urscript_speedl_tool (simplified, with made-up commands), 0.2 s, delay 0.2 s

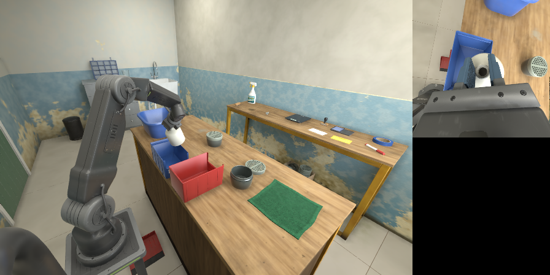R -200 360 850, -41 62 67, 61 -36 71, 27. Camera 636, 0 46 89, 100 0 0

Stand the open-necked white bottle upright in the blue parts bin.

speedl(in_tool([-0.007, -0.022, 0.004, 0.01, 0.01, 0.77]), a=5)
rq_move(255)
